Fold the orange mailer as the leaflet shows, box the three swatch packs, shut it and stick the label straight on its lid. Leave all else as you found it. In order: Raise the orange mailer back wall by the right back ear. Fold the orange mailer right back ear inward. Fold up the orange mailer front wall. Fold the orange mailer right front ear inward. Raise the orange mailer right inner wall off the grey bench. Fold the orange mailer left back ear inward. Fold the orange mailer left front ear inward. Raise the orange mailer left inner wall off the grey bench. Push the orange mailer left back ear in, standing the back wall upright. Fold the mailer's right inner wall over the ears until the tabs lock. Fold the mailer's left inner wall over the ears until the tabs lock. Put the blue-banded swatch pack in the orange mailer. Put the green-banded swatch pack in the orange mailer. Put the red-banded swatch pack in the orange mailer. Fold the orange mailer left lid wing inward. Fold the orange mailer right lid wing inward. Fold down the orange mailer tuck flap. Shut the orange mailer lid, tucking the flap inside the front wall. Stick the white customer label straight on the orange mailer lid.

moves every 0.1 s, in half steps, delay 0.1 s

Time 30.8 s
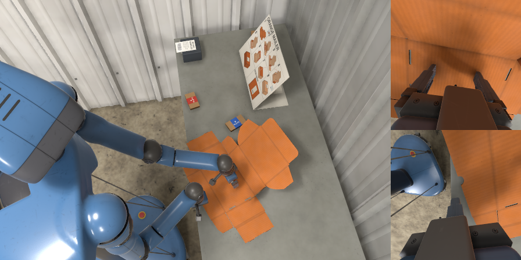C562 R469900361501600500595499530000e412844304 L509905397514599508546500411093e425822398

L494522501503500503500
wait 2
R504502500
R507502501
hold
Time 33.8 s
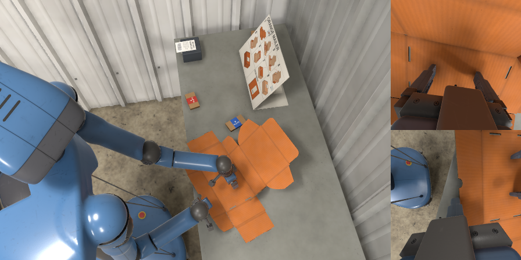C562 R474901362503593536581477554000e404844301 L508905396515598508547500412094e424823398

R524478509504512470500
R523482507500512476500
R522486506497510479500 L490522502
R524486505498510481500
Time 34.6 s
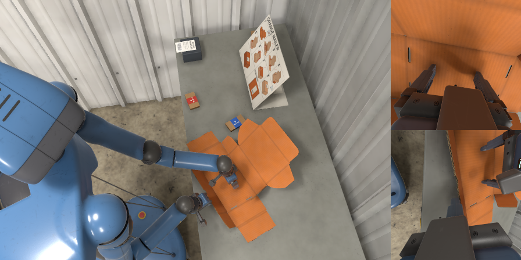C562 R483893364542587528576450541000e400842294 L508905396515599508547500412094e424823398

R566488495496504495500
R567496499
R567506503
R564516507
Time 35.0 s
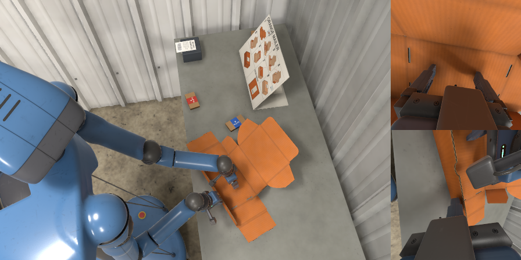C562 R494891364544586525576449540000e406844300 L509905396515599508547500412094e424823398

R553522507
R538522507
R522516506 L488522503
R512508501
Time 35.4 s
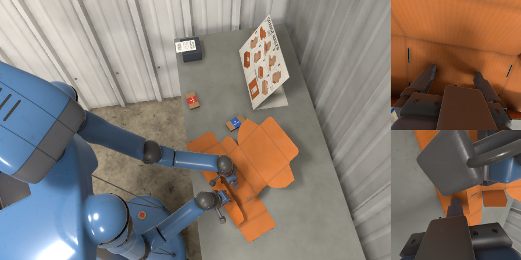C562 R505895365544586525576449540000e413845306 L509905396515599508547500412094e424823398

hold
hold
R496492486 L491522504
R487482471498498501500 L492522506
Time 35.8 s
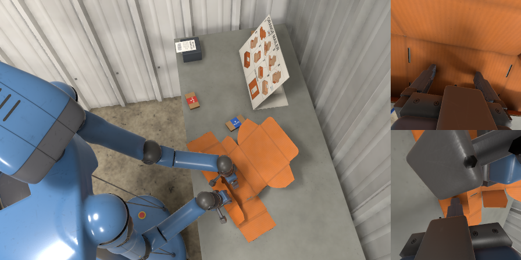C562 R505895365545586525576449540000e413845306 L509905396515599508547500412094e424823398

R473482459498496501500 L493522505
R466488452498498501500 L494522507
R468502442497498503500
R479516433497500503500
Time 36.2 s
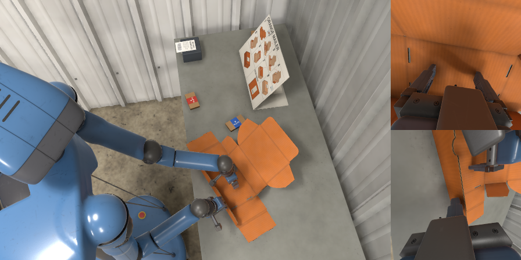C562 R498892356544586525575450542000e406844302 L509905396514599508547500412094e425822398

R497522434497500503500
R513520440497500503500
R528514450497500503500
R540506467497500503500
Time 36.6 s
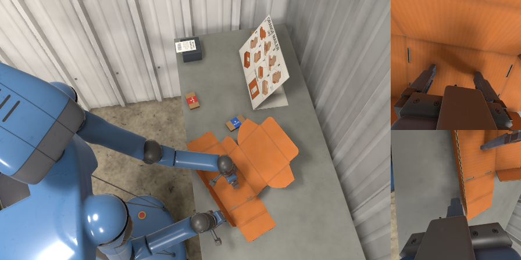C562 R498895341541588524576452543000e399843301 L509905396514599508547500412094e425822398

R548494494
R547482518
R541478534
R535478544
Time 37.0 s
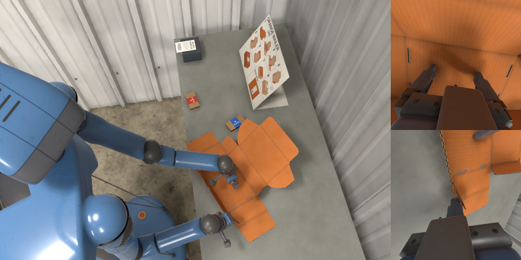C562 R507893341540589523577453544000e406844305 L509905396514599508547500412094e425822398

R524480550
R513484553
R501488556
R490494557
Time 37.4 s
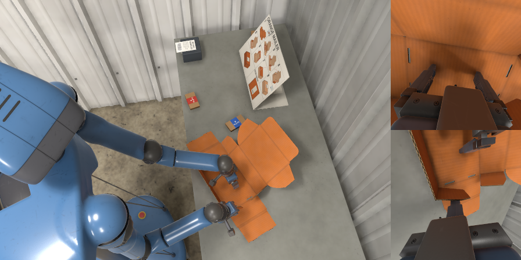C562 R511889350541589523577454544000e414845307 L509905396514599508547500412094e425822398

R479500551
R471506543
R471508534
R476508526
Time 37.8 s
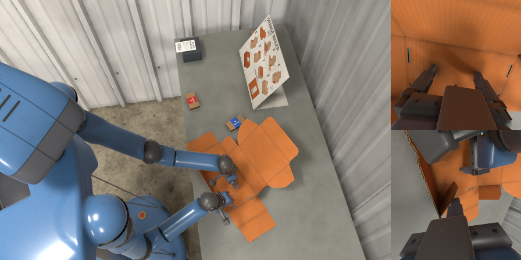C562 R505889362541588523577453544000e415845307 L509905396514599508547500412094e425822398

R489506514
R500504504
hold
L494522507
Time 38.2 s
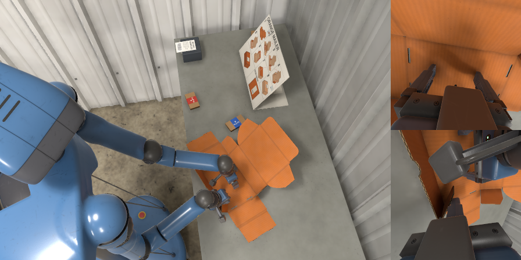C562 R503889364541588523577453544000e413845306 L509905396514599508547500412094e425822398

hold
hold
R503504503
R502504504
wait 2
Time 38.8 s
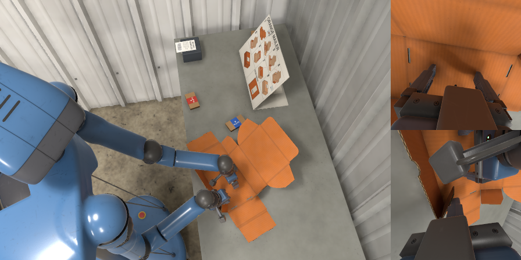C562 R503889364541588523577453544000e413845306 L509905396514599508547500412094e425822398

hold
R516494491502510504500
R529484476506520508500
R536478458509528511500
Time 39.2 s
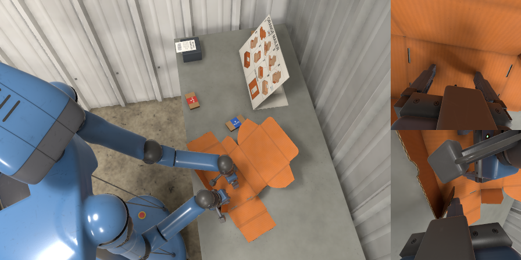C562 R503889363541589522579454541000e414845307 L509905396514599508547500412094e425822398

R538478442510534513500
R532482433509540516500
R528490435510542517500
R530500450510544517500
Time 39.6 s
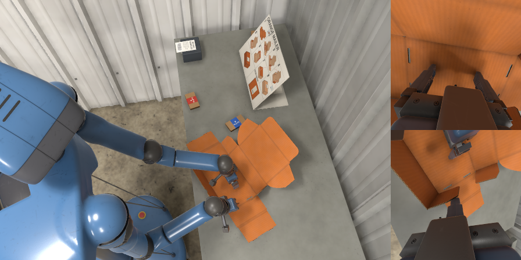C562 R510884353538590520589458520000e417845308 L509905396514599507547500412094e425822398

R532508464510544517500
R534512474509544516500
R534514478507544516500
R535514480507544516500
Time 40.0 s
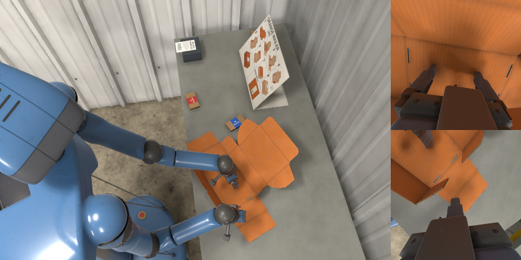C562 R517884342531594516594472482000e424844310 L509905396514599507547500412094e425822398

R535514480509544516500
R534514478510544517500
R532512479508544518500
R534512478507544516500
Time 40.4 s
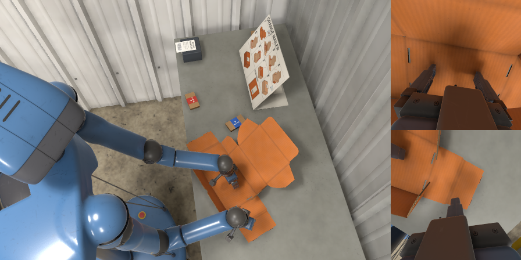C562 R524887337524596513585486449000e433843311 L509905396514599507547500412094e425822398

R537516479507544516500
R542522475506542519500
R546528471503538521500
R554540468492518521500
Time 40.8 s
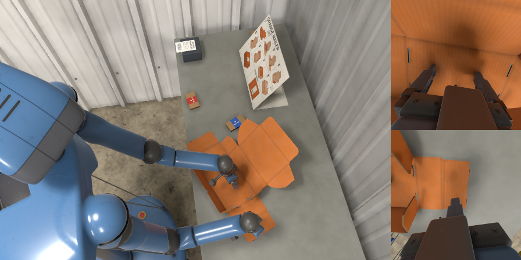C562 R530890333516598512567498426000e445839312 L509905396514599507547500412094e425822398

R554548468484498518500
R542542475484488514500
R527530486487486510500
R513514494
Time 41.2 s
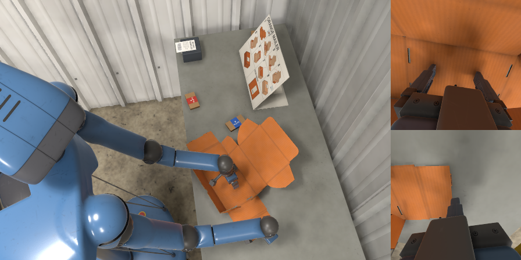C562 R541899325501600503561502421000e462831313 L509905396514599507547500412094e425822398

hold
hold
hold
hold
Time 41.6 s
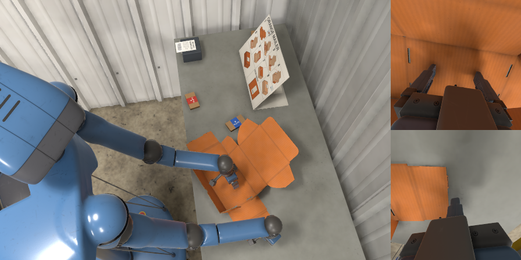C562 R543901324500600500563501423000e465829314 L509905396514599507547500412094e426822398

R502518505
R501530508498500501500
R501528508
R501522506
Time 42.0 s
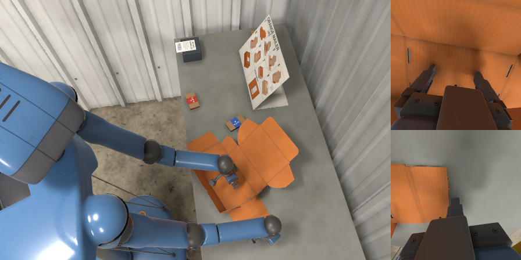C562 R542903324499600500563501423000e466828314 L509905396514599507547500412094e425822398

R497514512 L497522503
R495506518 L499522498
R496504515500500500500
R499502512502498499500
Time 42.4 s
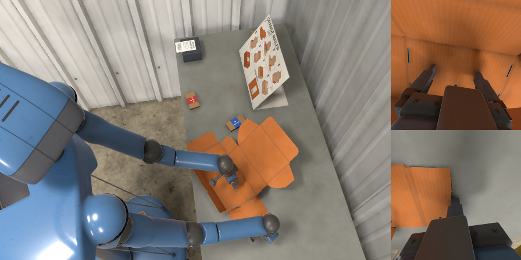C562 R542906326500600499563499422000e466829315 L509905396514599508547500412093e426821398

R500500509509498492500
R500498509517498484500
R499496512523498479500
R499496512524500476500 L497522499
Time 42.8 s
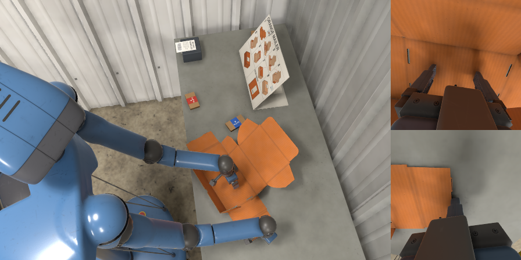C562 R542905326508600504563498422000e460832313 L509905396514599507546500411092e426821398

R496498511521510478500
R496498511517520484500
R495498509513528494500
R495498509512530503500
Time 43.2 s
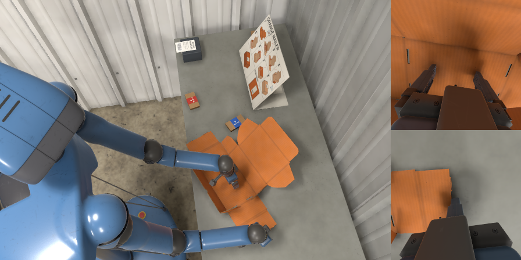C562 R541904327525596515558498419000e448838310 L509905396514599507546500411092e426821398

R497498508518524512500
R497498508525516517500
R497494512528504518500
R495488518530492518500
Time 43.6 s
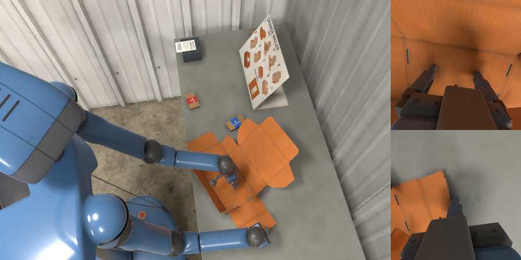C562 R541902327524594523539512409000e448838309 L509905396514599507546500411092e426821398

R490476526531484517500 L495522504
R485472531531482515500 L492522508
R483486531526488515500 L492522508
R484502529522496516500
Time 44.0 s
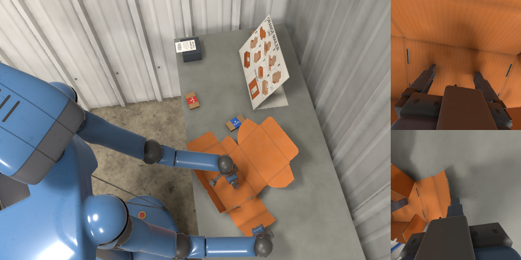C562 R539897330513590542544533416000e453836306 L509905396514599507546500411093e426822398

R489506525520498515500
R492506521519498513500
R492510521519498513500
R490514522519500513500
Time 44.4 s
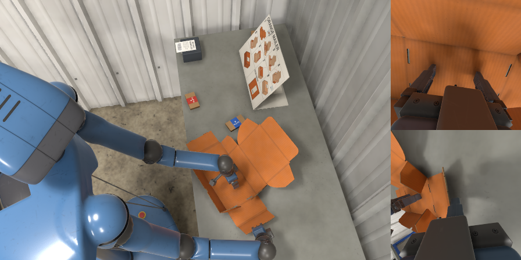C562 R536896335501582558542552426000e457834305 L509905396514599508546500411094e426822398

R490518522518500512500
R487518525517500510500
R484500533516500511500
R478478540513498510500
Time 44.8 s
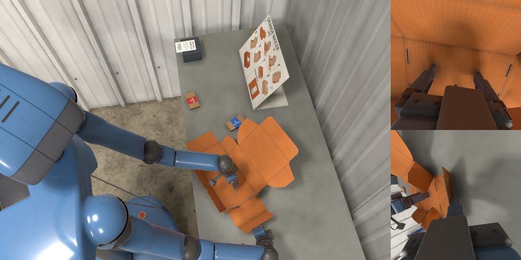C562 R535897337496574568538564433000e462831303 L509905396514599508546500411093e426822398

R473458553509498505500
R471446559
R469448564
R465460570
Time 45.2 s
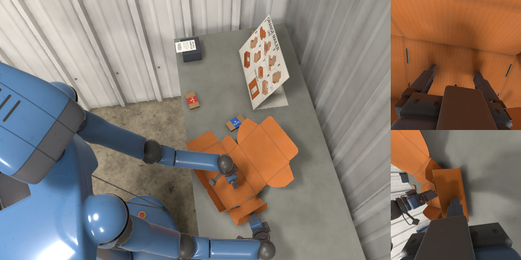C562 R530888347492568573535570438000e456835306 L509905396514599507546500411093e425822398

R463476575
R461490576
R463504571
R468516562
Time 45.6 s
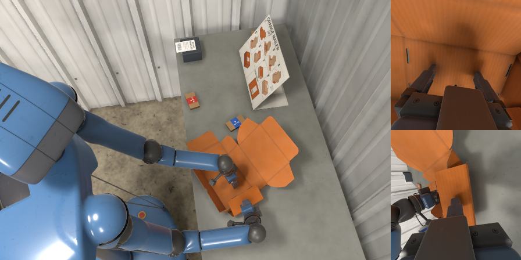C562 R521881361493568573535570438000e447839311 L509905396514599508546500411093e425822398

R482520539
R496518515
hold
hold
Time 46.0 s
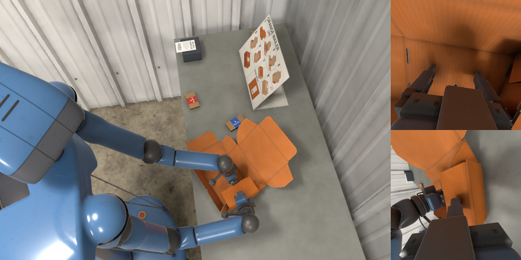C562 R517881370492567573535571439000e443840312 L509905396514599508546500411093e426822398

R504496500496502495500
R505476498492506491510
R509456490488506488507
R515442480483502486513
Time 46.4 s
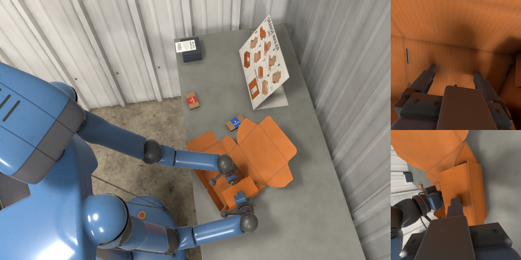C562 R517880369495569573535569437000e441840312 L509905396514599508546500411093e425822398

R518442477476500484500
R516450482473500483523
R504472505470500482500
R491492530470502482518 L493520505503500503493
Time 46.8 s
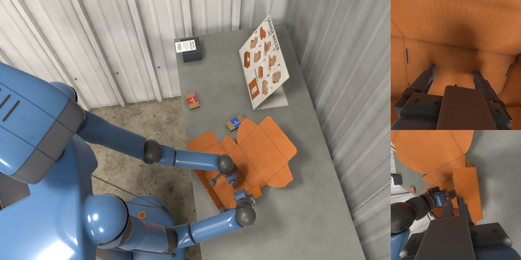C562 R519866364506580559542552426024e441840313 L509905396514599508546500411093e425822398

R484502542470500481500 L490506513503498503500
R482504543470500481515 L486488522503498503478
R479504542470500481500 L484460533502496499500
R477506541468500481519 L483436545498496496484
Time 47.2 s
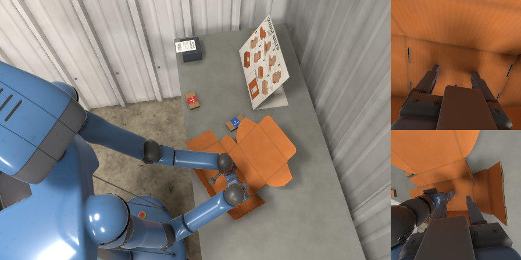C562 R517865371517589542547530417049e438841318 L508904398513599508547501412080e423824399

R475518542468500486500 L479446562492496492500
R477536541470500491517 L482468578484498488485
R483568531475500507500 L486484587478498486500
R490594522482500519506 L489490590478498484486
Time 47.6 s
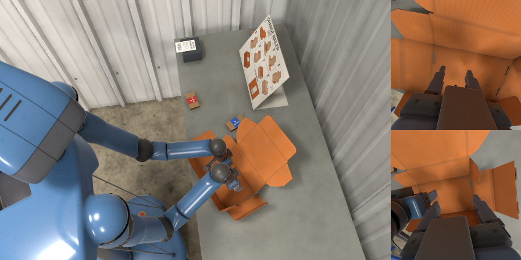C562 R511869381529594517549501413088e436840324 L503893411519598502549492413043e413831406

R494604516487500521500 L490494587477498482500
R494602511492500517500 L489494588477500482487
R492592508495500509500 L489490588477500482500
R493580505499500503500 L488490586477498482491
